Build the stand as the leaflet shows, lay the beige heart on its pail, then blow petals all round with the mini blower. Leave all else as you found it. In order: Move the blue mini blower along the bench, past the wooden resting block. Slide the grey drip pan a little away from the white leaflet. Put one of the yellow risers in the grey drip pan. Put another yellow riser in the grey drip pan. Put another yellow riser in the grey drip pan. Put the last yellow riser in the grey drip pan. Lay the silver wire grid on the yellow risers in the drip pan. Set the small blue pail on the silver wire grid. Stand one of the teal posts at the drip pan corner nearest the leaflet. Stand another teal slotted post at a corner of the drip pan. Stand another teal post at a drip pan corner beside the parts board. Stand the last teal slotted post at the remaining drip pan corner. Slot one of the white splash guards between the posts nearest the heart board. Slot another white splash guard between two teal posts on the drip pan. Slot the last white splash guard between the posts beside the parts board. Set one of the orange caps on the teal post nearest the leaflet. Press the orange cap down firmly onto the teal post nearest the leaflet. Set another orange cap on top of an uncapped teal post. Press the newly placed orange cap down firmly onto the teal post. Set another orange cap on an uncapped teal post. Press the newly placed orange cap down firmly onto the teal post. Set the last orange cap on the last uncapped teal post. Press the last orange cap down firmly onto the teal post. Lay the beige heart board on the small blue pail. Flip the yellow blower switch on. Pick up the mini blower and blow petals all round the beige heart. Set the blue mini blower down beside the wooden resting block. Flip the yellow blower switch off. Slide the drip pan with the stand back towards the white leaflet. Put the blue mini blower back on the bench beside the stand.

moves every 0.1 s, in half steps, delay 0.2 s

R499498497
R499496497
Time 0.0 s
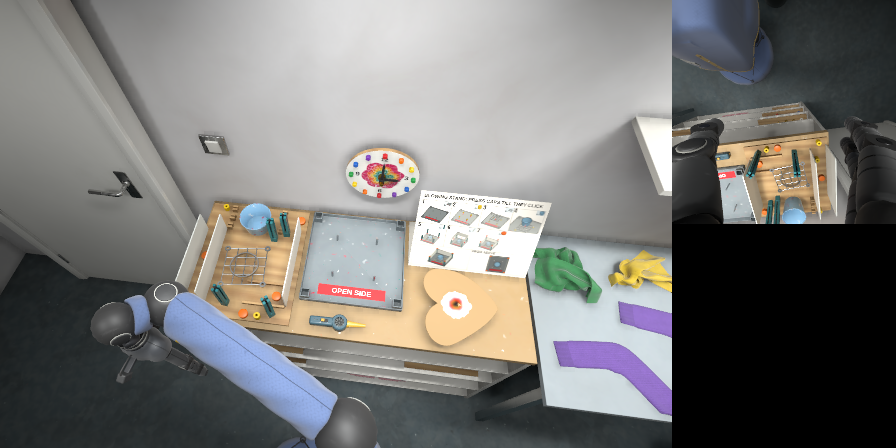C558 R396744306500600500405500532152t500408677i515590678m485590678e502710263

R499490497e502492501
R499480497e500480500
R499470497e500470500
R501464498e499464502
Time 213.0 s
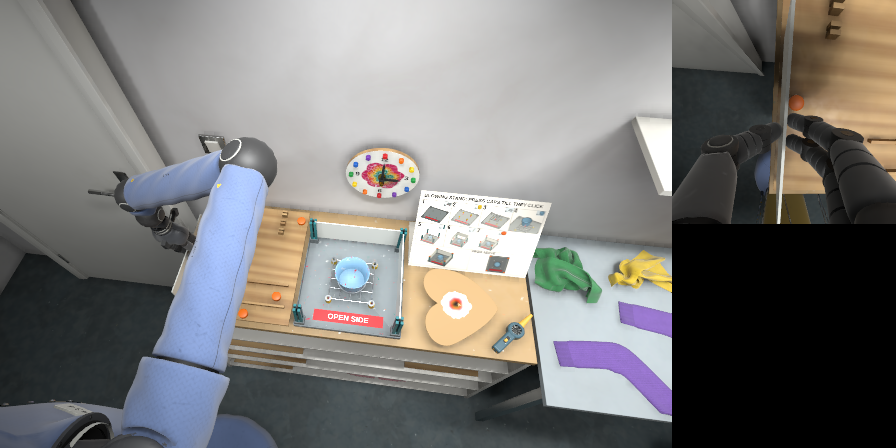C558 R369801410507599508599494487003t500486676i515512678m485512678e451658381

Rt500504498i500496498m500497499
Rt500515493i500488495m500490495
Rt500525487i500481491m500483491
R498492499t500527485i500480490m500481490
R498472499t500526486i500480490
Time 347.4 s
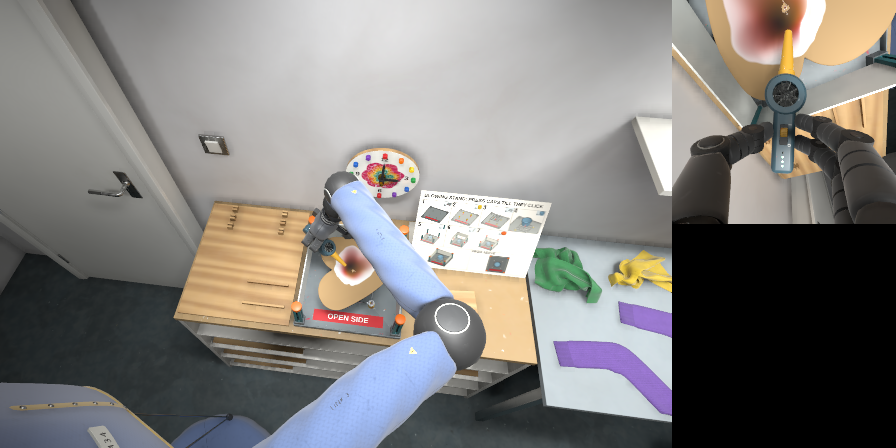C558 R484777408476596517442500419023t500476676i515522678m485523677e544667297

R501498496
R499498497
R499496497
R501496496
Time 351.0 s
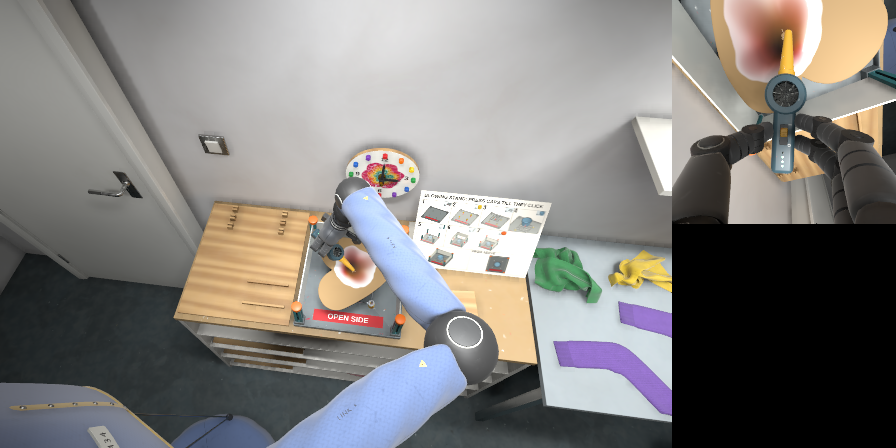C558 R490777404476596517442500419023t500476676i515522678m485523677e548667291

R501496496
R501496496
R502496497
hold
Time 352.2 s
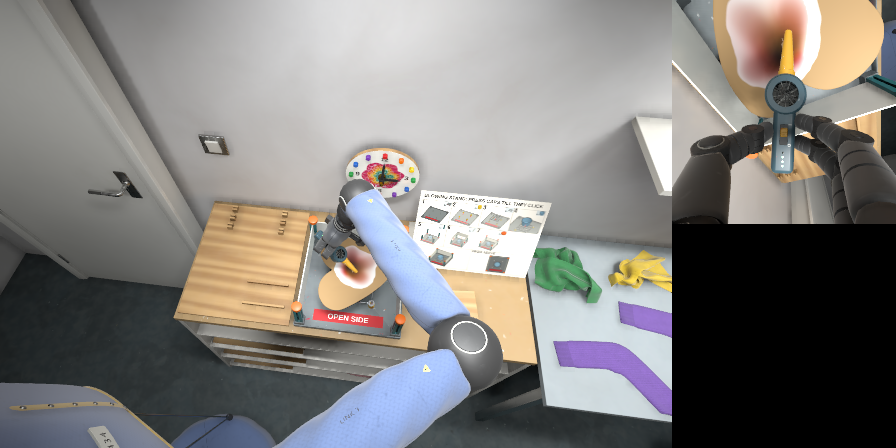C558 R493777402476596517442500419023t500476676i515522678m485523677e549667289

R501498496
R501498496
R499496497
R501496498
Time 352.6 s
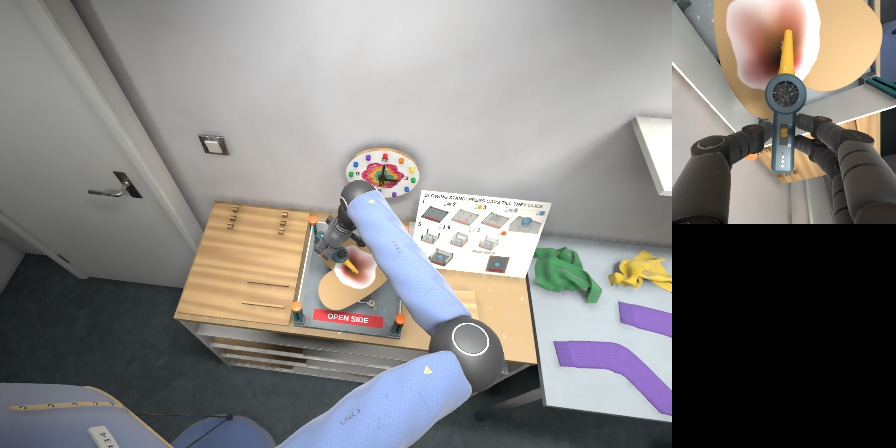C558 R494777401476596517442500419023t500477676i515522678m485523677e550667288

R502496497
hold
R499496497
R499498497
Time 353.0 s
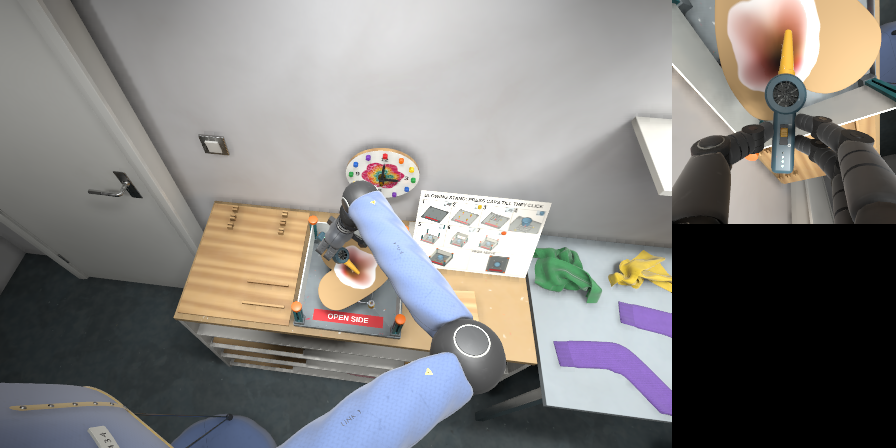C558 R495777401476596517442500419023t500477676i515522678m485523677e550667288

R501498496
R501496496
R501496496
R499496497
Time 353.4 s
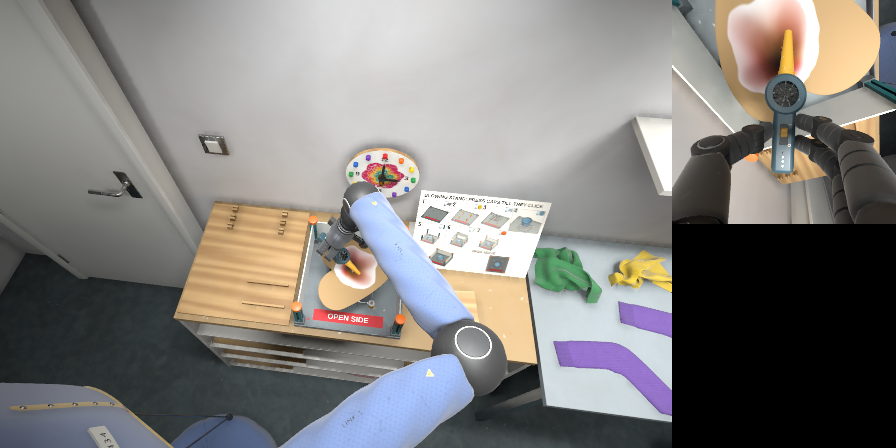C558 R495777400476596517442500419023t500477676i515522678m485523677e550667287

R501496498
R502496497
R501498496
R501498496
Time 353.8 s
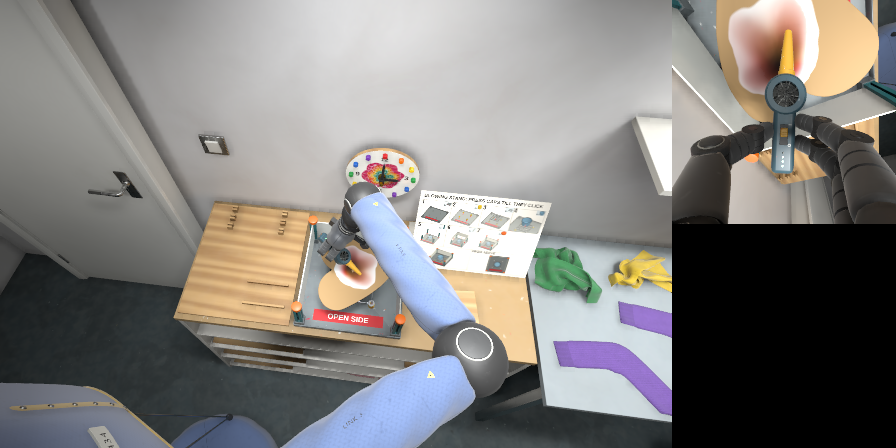C558 R496777400476596517442500419023t500477676i515522678m485523677e551667286

R502496497
hold
R499496497
R501498496
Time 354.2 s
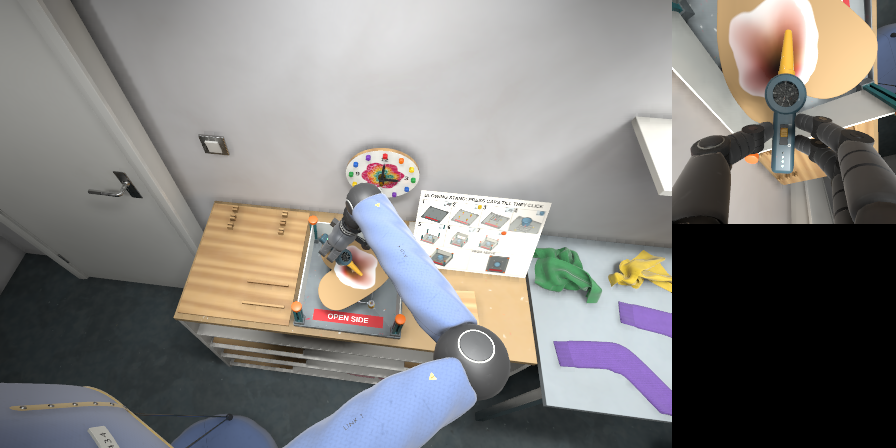C558 R497777399476596517442500419023t500477676i515522678m485523677e551667286

R502498497
R502496497
hold
R499496497
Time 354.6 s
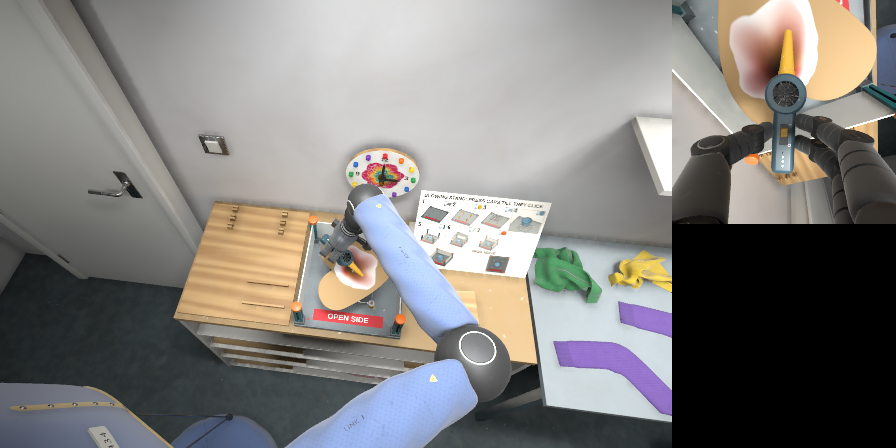C558 R498777399476596517442500419023t500477676i515522678m485523677e552667285

R499496497e499494502
R501496496
R501498496
R501500496
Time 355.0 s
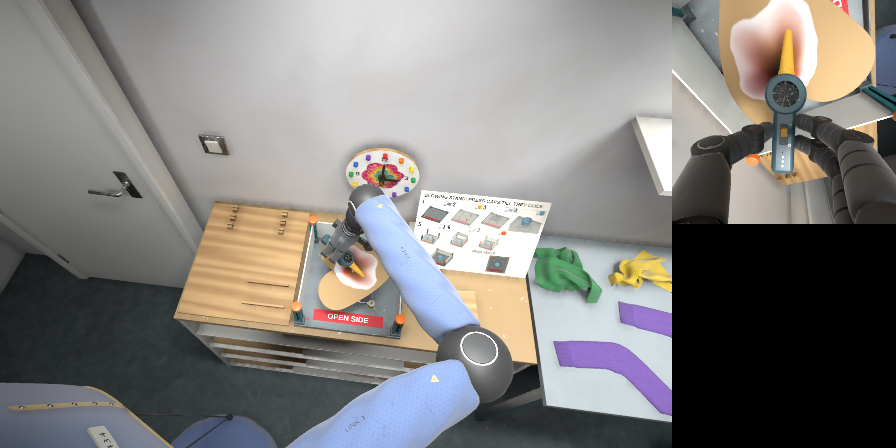C558 R498777398476596517442500419023t500477676i515522678m485523677e552666284

R501496498
R502496497
hold
R499496497
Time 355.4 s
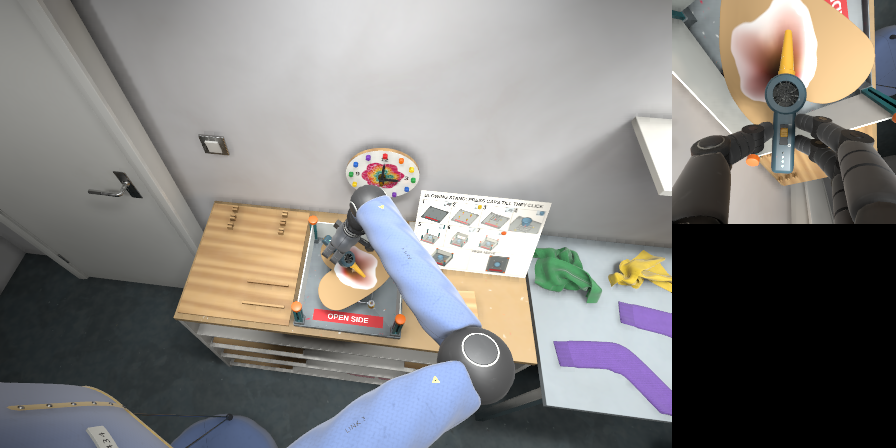C558 R499777398476596517442500419023t500477676i515522678m485523677e552666284

R499496497
R501496496
R501496496
R502496497
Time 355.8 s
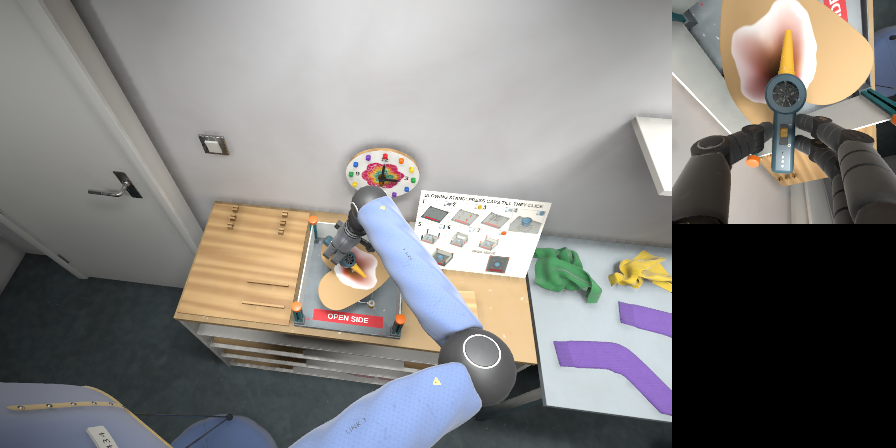C558 R500777397476596517442500419023t500477676i515522678m485523677e553666283

hold
R499498497
hold
hold
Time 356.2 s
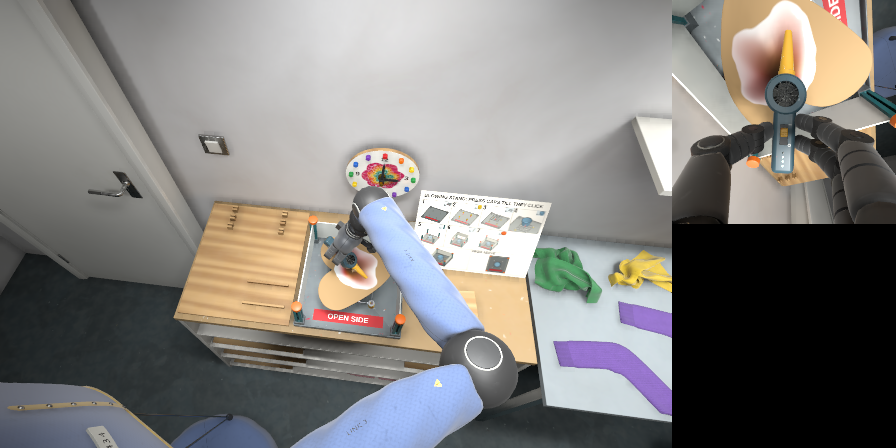C558 R501777397476596517442500419023t500477676i515522678m485523677e553666282

hold
hold
R495488514500512500500
R492480529500526500500
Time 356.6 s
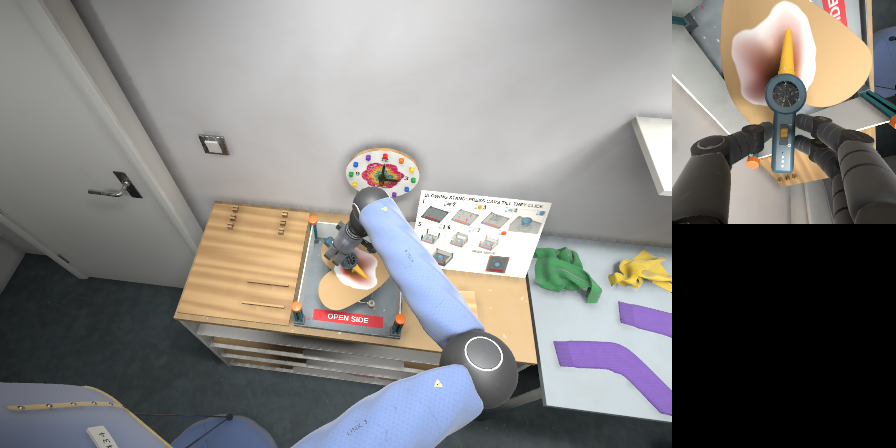C558 R501777397476596517442500419023t500477676i515522678m485523677e553666282

R489472544498542499500
R490468556498554499500
R498472562501560498500
R510480563501564498500
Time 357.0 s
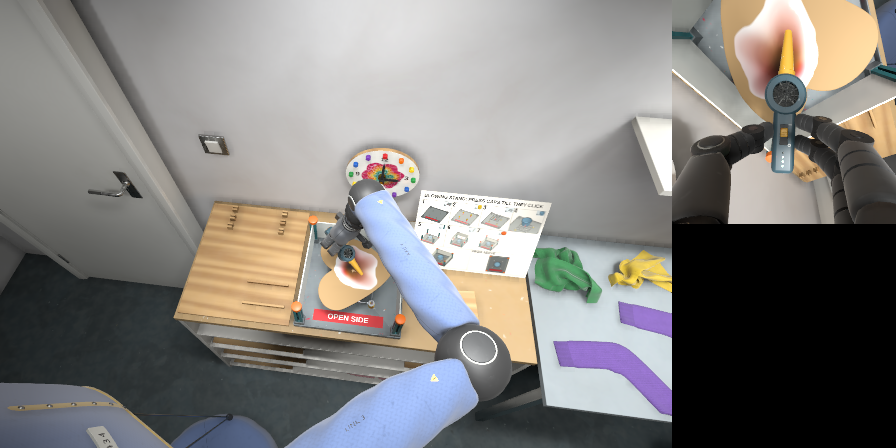C558 R500773404481596521424499435023t500477676i515522678m485523677e551666285

R526494557500566500500e475512539
R538506553501566498500e476514535
R542514544501558498500e477518533
R537518535501548498500
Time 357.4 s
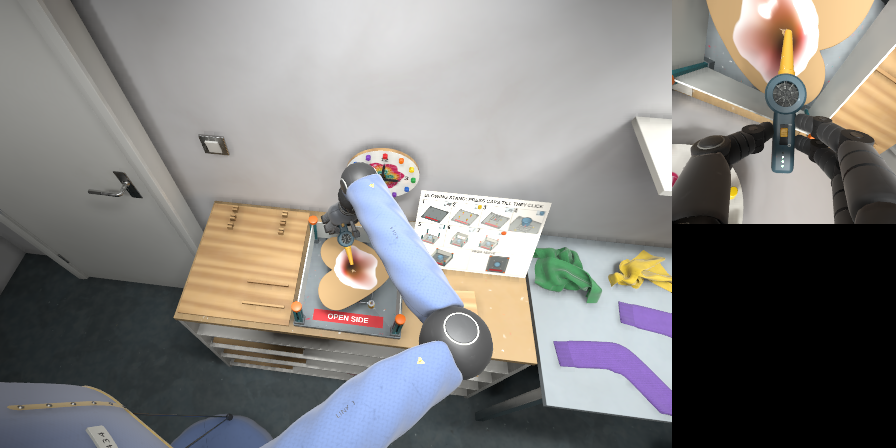C558 R505771418493596527402499478023t500477676i515522678m485523677e546668293

R522522520501530498500
R509524508501514498500
R501514498
R497502493
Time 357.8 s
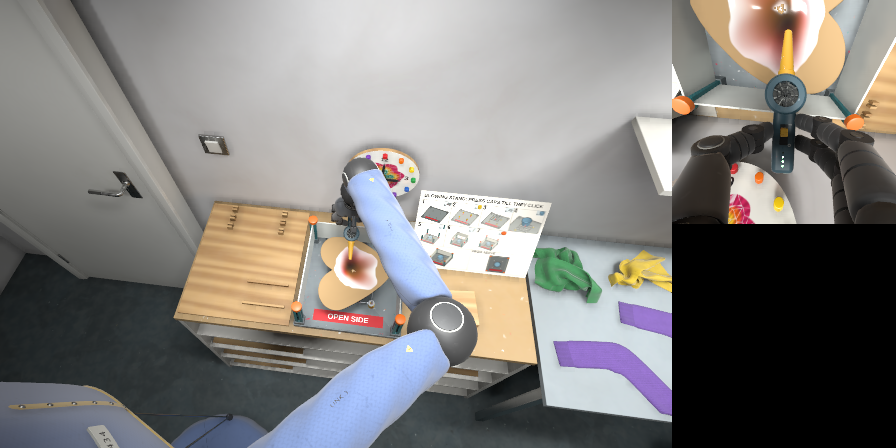C558 R512776425502596528400499508023t500477676i515522678m485523677e542671299

R497496493
R496496495
R496498495
R496498495
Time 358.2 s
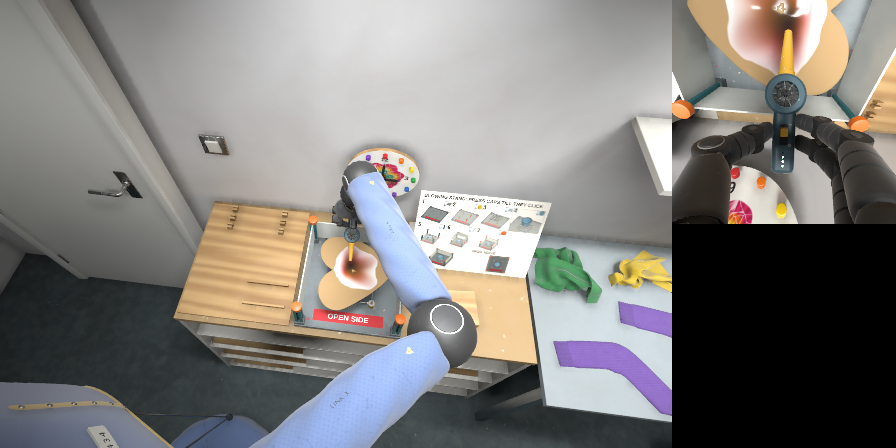C558 R512777424502596529400500509023t500477676i515522678m485523677e542673299

R496498495
R496496495
R497496493
R497496493
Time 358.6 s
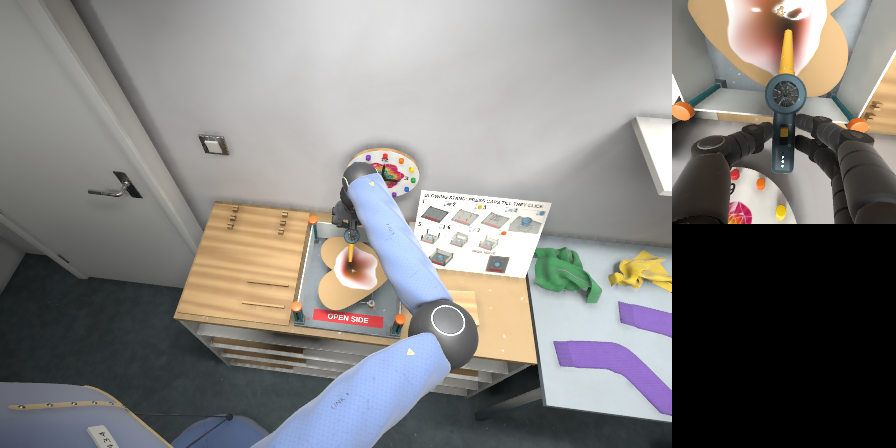C558 R512777423502596529400500509023t500477676i515522678m485523677e543673298

R496496495
R496496495
R496496495
R497496493
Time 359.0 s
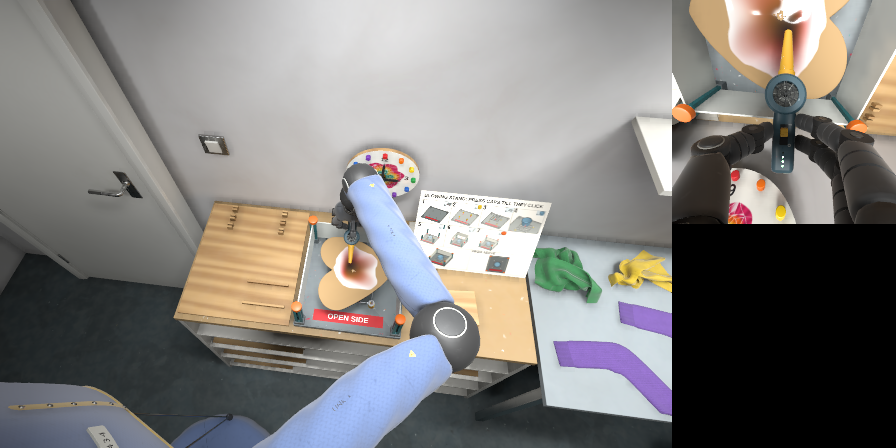C558 R512777422502596529400500509023t500477676i515522678m485523677e543673297

Rt500531485m500477491
R496498495
R496498495
R497496493
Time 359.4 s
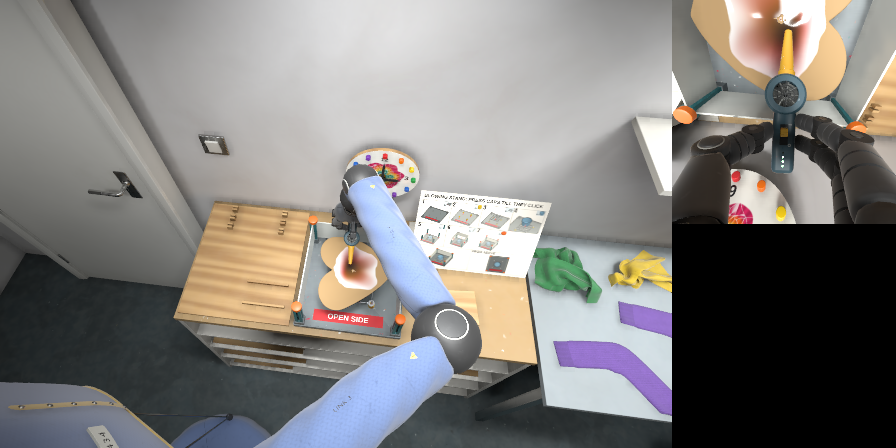C558 R512777421502596529400500509023t500477676i515522678m485523677e544673296

hold
R496496495
R496496495
R496496495
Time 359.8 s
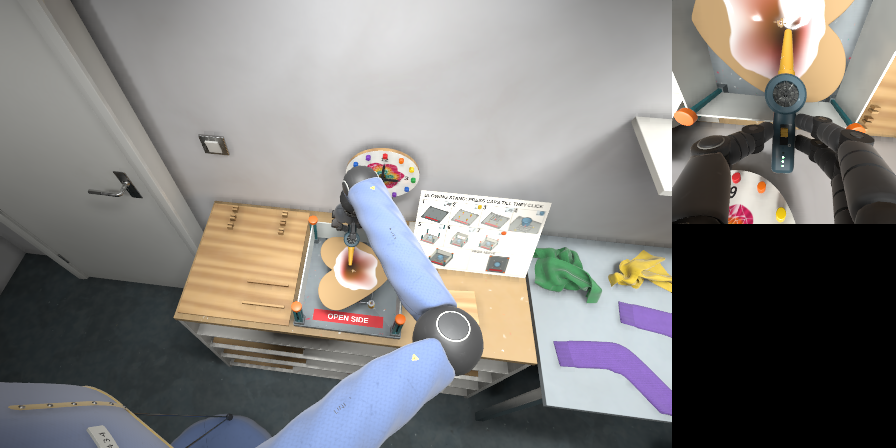C558 R512777420502596529400500509023t500477676i515522678m485523677e545673295

R496496495
R496496495
R496496495
R496496495
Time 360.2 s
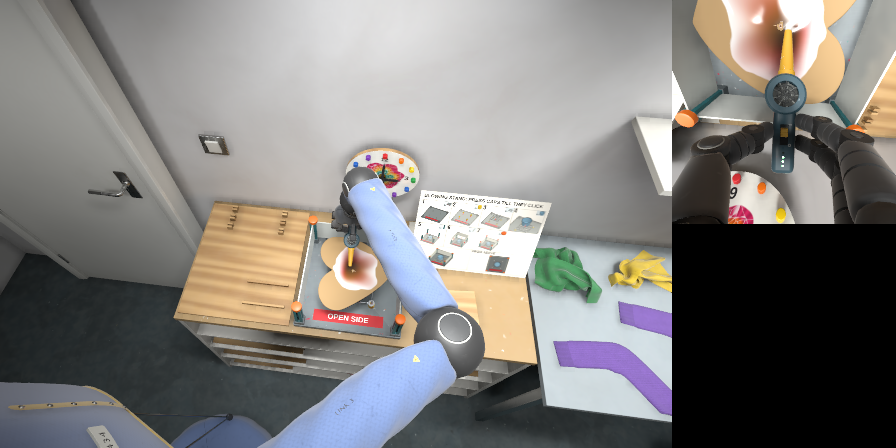C558 R512777419502596529400500509023t500477676i515522678m485523677e545673295

R496498495
R496498495
R496496495
R497496493
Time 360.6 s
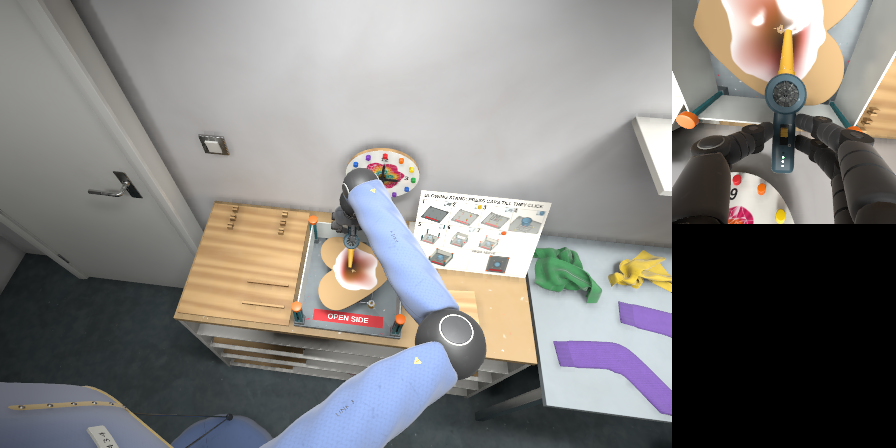C558 R512777418502596529400500509023t500477676i515522678m485523677e545673294

R497496493
R496496495
R496496495
hold
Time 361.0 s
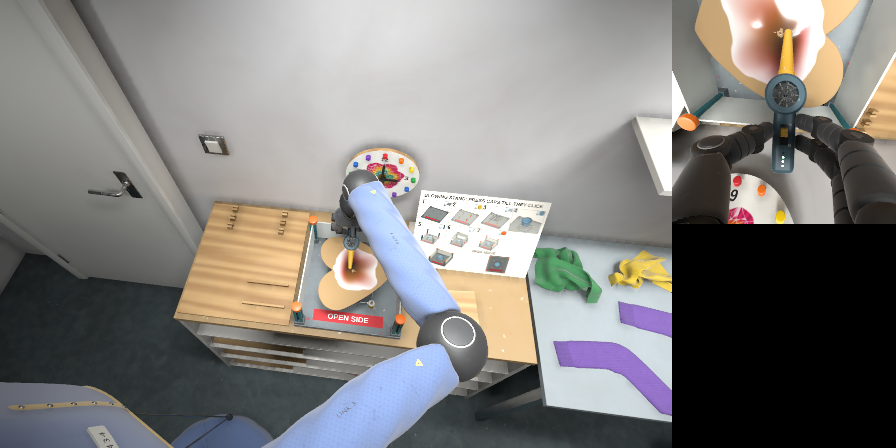C558 R512777417502596529400500509023t500477676i515522678m485523677e546673293

R496496495
R497496493
R497496493
R496496495
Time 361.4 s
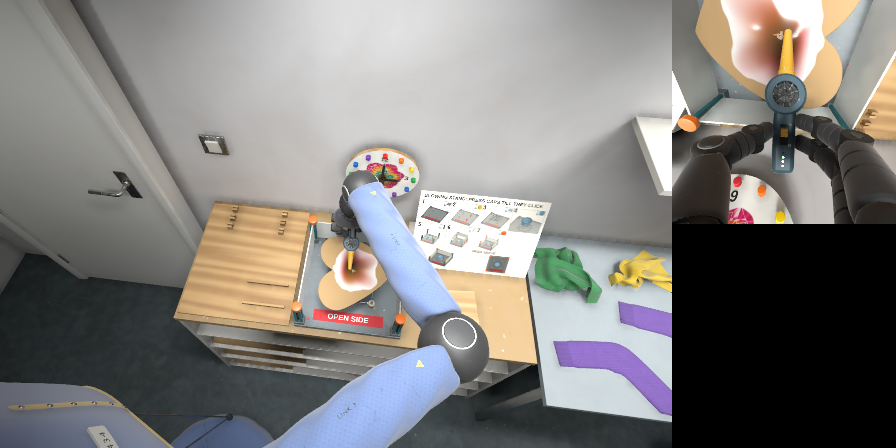C558 R511777416502596529400500509023t500477676i515522678m485523677e546673293

R496496495
hold
R497498498
hold
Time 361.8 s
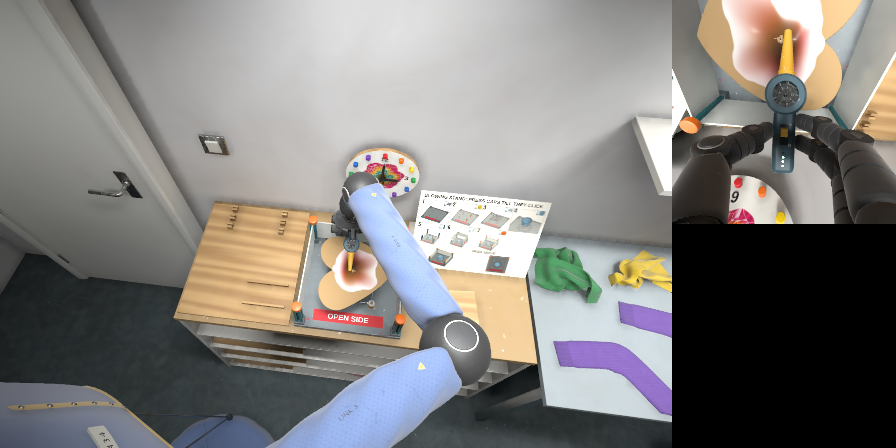C558 R512777415502596529400500509023t500477676i515522678m485523677e547673292

hold
hold
hold
R497496498
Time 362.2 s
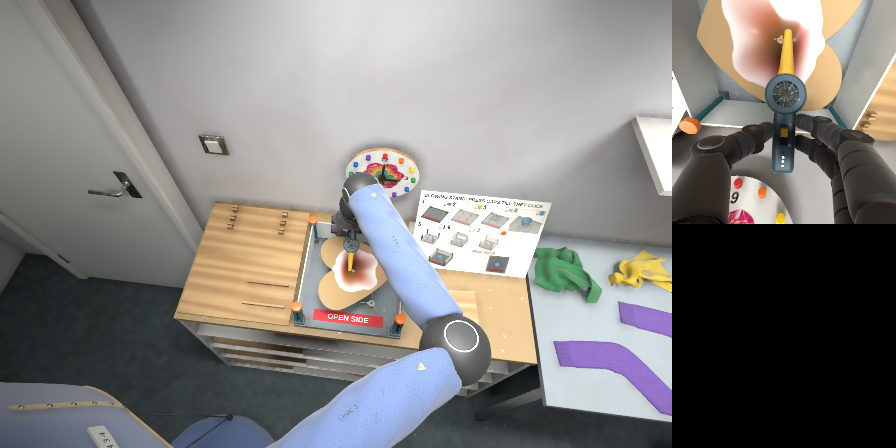C558 R511777415502596529400500509023t500477676i515522678m485523677e547673292

R496496495
R497496493
R497496493
R496496495
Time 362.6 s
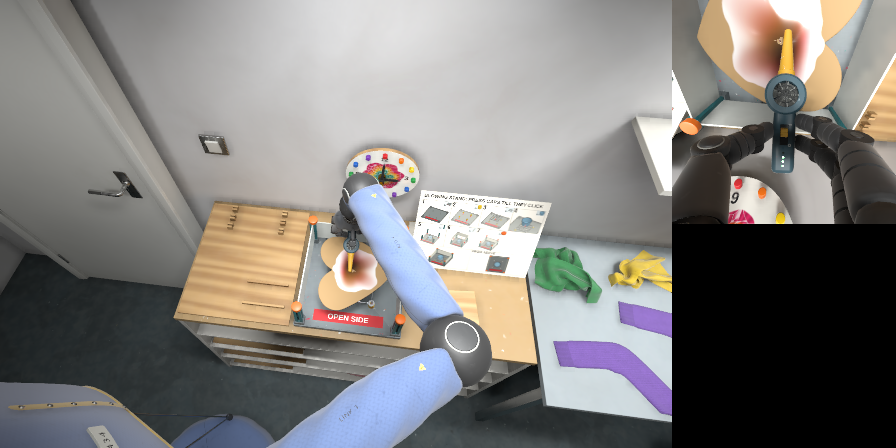C558 R511777414502596529400500509023t500477676i515522678m485523677e547673291

R496496495
R496496495
R496496495
R496496495
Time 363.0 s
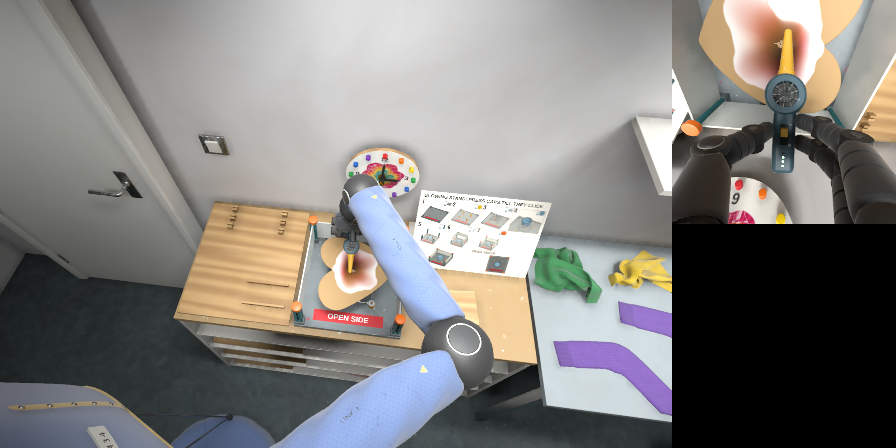C558 R511777414502596529400500509023t500477676i515522678m485523677e548673290

R496496495
R496496495
R496496495
R499496494
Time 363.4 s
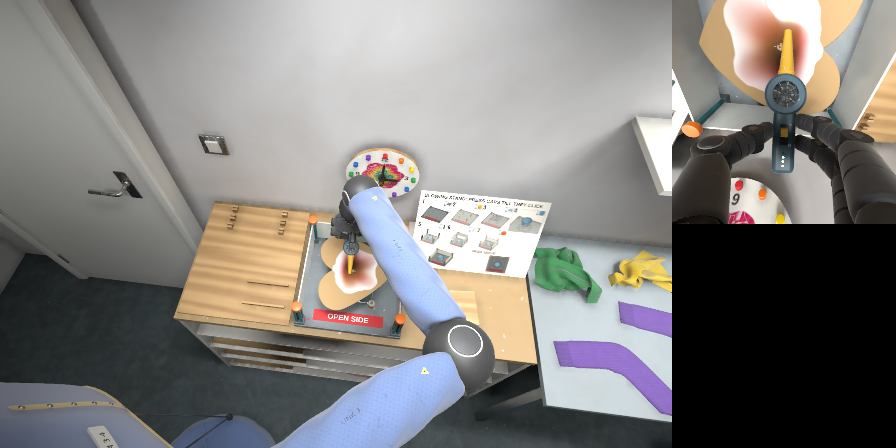C558 R511777412502596529400500509023t500477676i515522678m485523677e548673290

R499496494
R496498495
R496498495
R496496495
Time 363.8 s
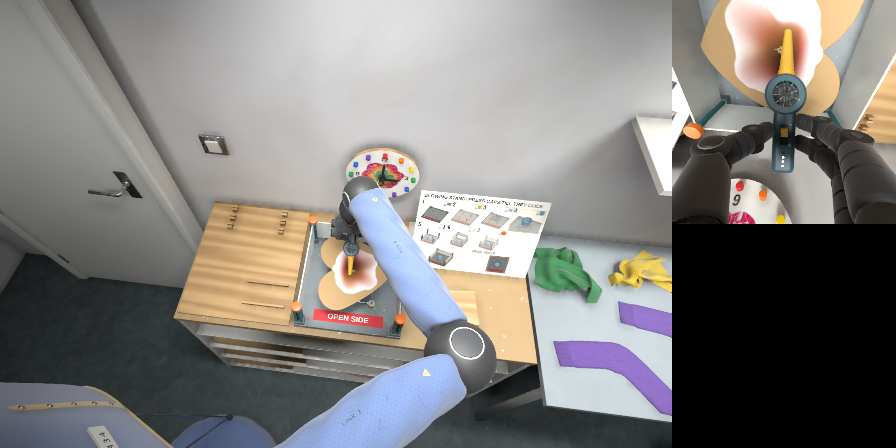C558 R511777411502596529400500509023t500477676i515522678m485523677e549673289

R496496495
R496496495
R496496495
R496496495
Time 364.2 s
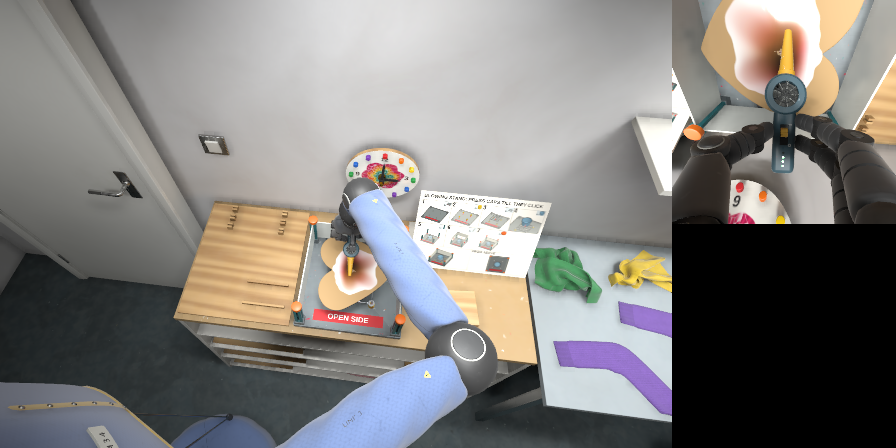C558 R511777410502596529400500509023t500477676i515522678m485523677e549673288

R496496495
R496496495
R496496495
R496496495
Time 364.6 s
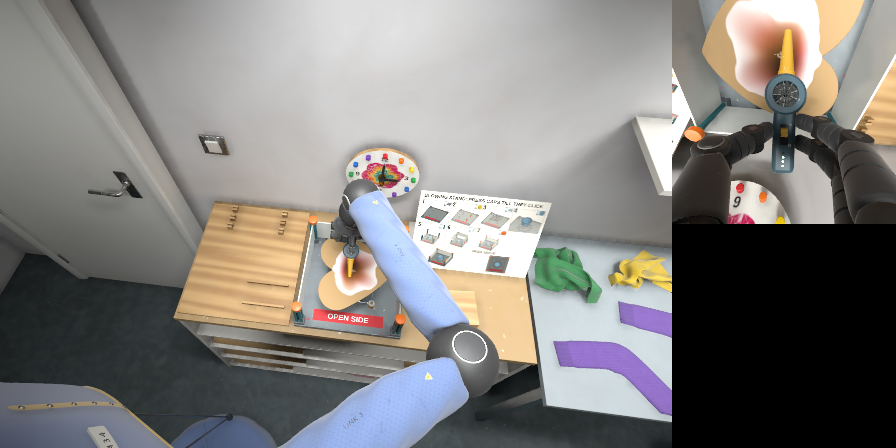C558 R511777409502596529400500509023t500477676i515522678m485523677e550674287

R496496495
R496496495
R498498496
R497498493
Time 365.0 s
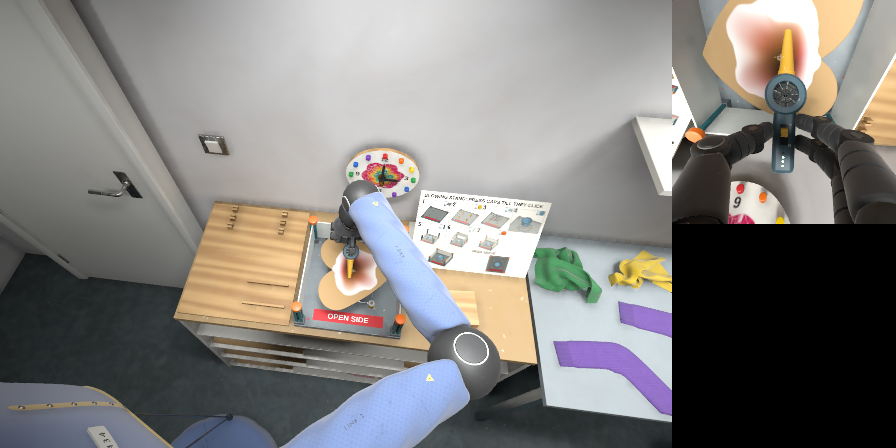C558 R511777409502596529400500509023t500477676i515522678m485523677e550674287

hold
R496496495
R496496495
R497496493
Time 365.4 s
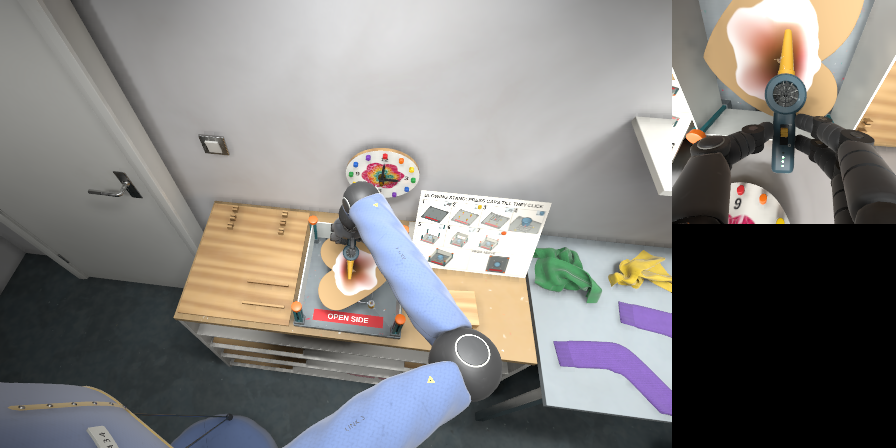C558 R511777408502596529400500509023t500477676i515522678m485523677e551674286

hold
R496496495
R496496495
R496496495
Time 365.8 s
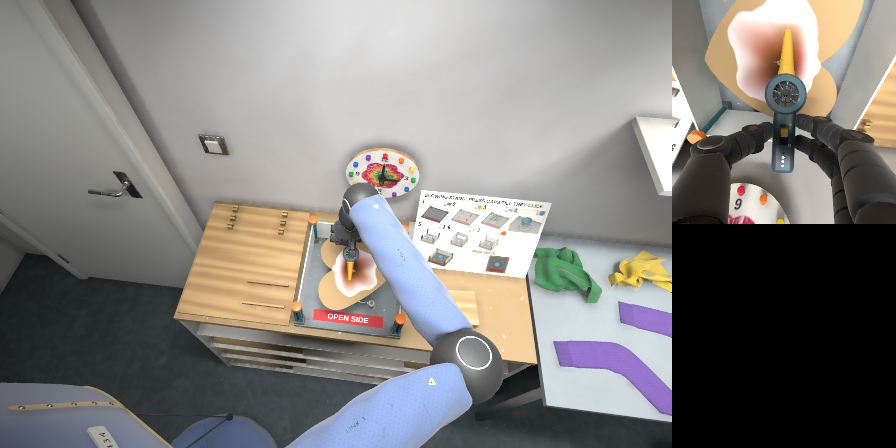C558 R511777407502596529400500509023t500477676i515522678m485523677e551674285

R496496495
R497496493
hold
R496496495e501498498
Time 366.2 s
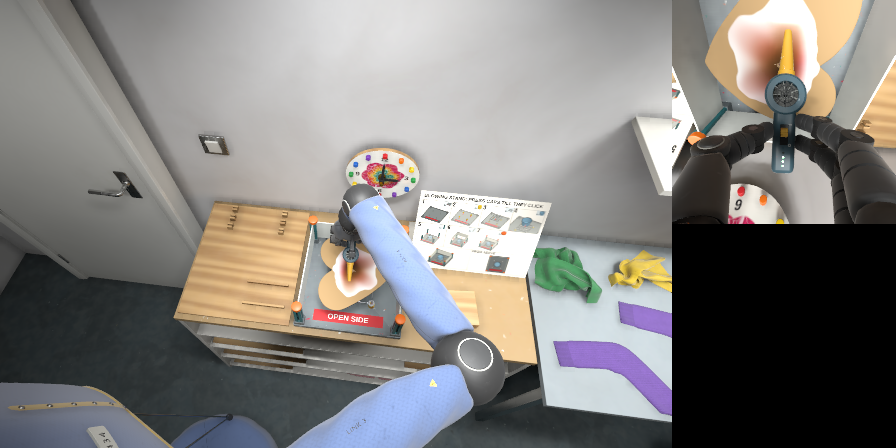C558 R511777406502596529400500509023t500477676i515522678m485523677e551674284

R496498495e501498498
R496496495
R495496494
R496496495
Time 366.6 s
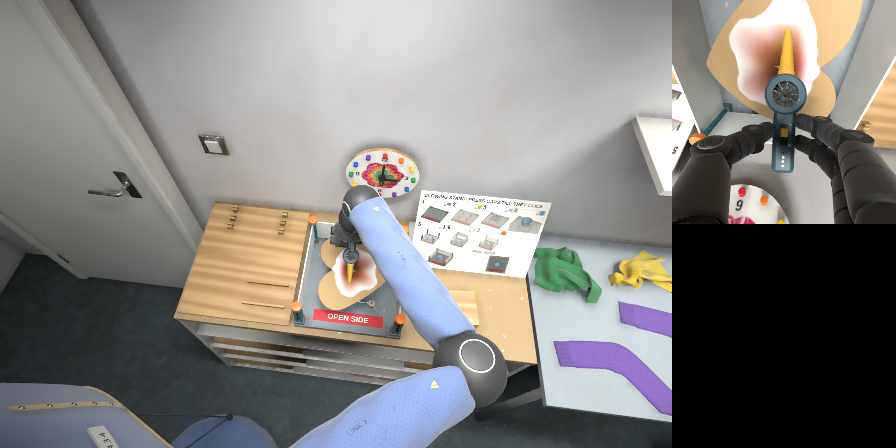C558 R511777405502596529400500509023t500477676i515522678m485523677e552673284

R496498495
R496498495
R496496495
R496496495
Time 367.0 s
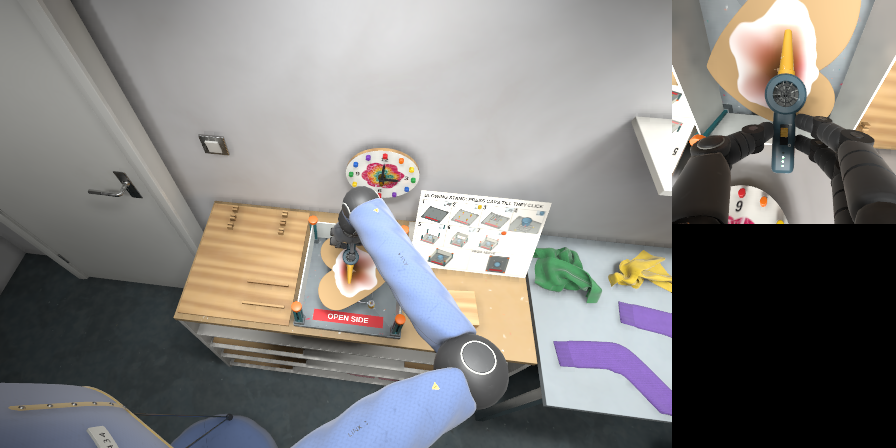C558 R511777404502596529400500509023t500477676i515522678m485523677e552673283

R496496495
R497496493
hold
R498498496
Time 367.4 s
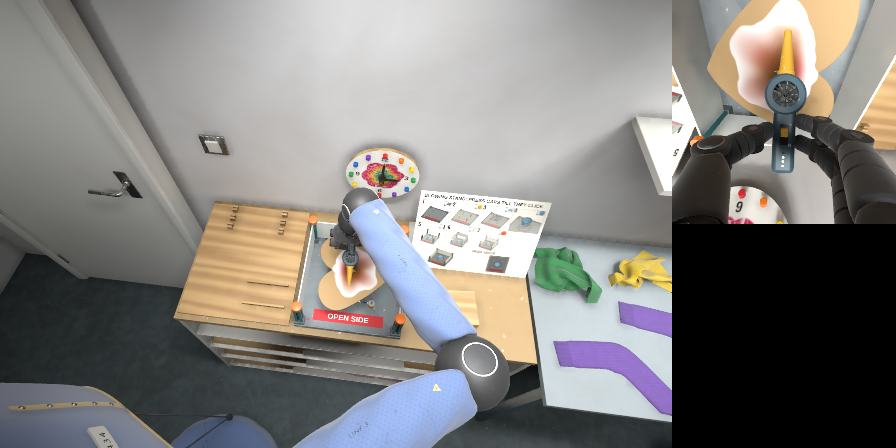C558 R510777403502596529400500509023t500477676i515522678m485523677e553673282

R496498495
hold
hold
hold
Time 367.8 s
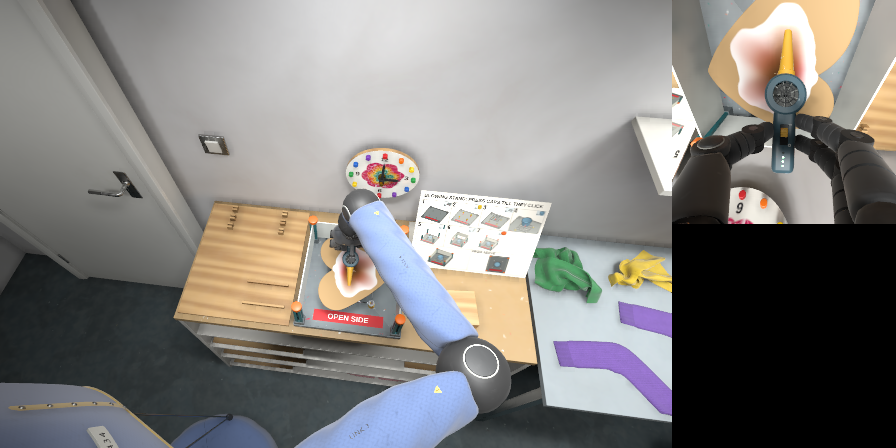C558 R510777402502596529400500509023t500477676i515522678m485523677e553673282

hold
R507488507500512500500
R520480516500526500500
R533472526498542499500
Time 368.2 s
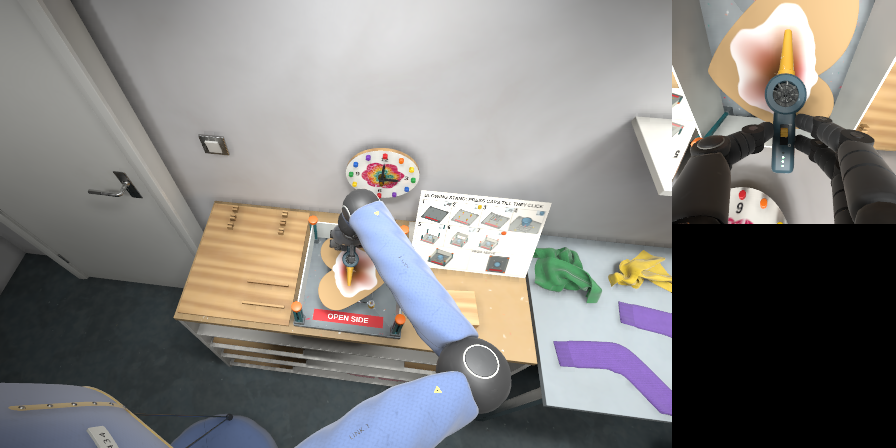C558 R511777402503596529401500510023t500477676i515522678m485523677e553673282

R543468532498554499500
R550472530498562499500e478484538
R556482517499566497500e480458540
R561494503499566497500e480444540
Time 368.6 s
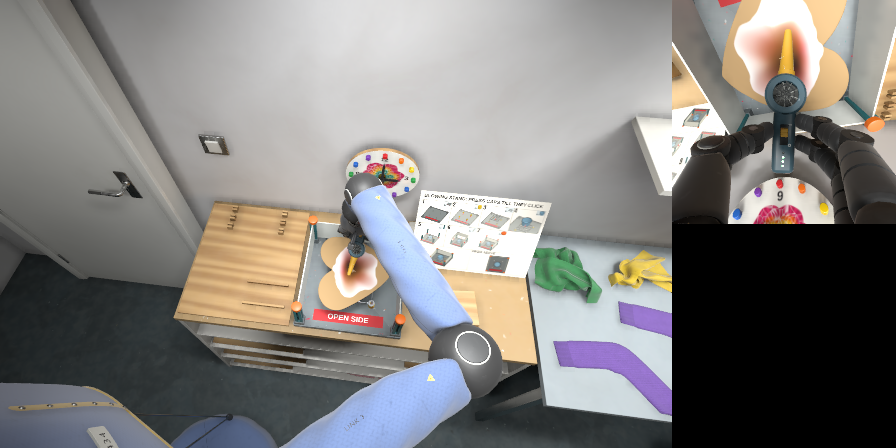C558 R520772408512596526410499544023t500477676i515522678m485523677e550671287

R565504491501564498500e481454531
R560508483501558498500e485470521
R550518481498548499500e486498520
R530522489498530499500e489514516
